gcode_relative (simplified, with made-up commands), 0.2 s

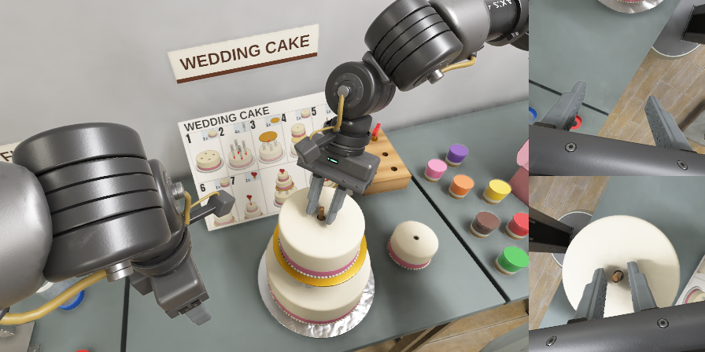R 407 -64 277, -15 36 -92, 92 38 0, 26. L 398 176 283, 0 0 -100, -100 4 0, 71. Base. Camera 189 139 704, 60 -29 -75, -51 -86 -8

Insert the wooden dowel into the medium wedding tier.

T1 G91 G1 X-0.4 Y0.1 Z1.3 A0.0 B0.0 C0.0 S26.2
